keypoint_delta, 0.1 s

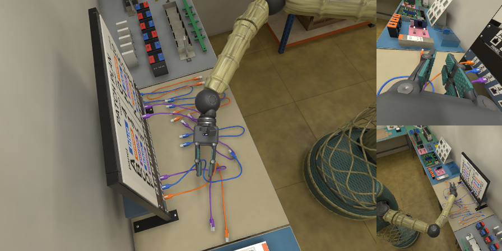R -38 792 242, -9 35 -93, -100 1 10, 25. Base. Camera 1757, -10 88 46, 99 12 0

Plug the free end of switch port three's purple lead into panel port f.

R501524446516497502515497496 B500500500
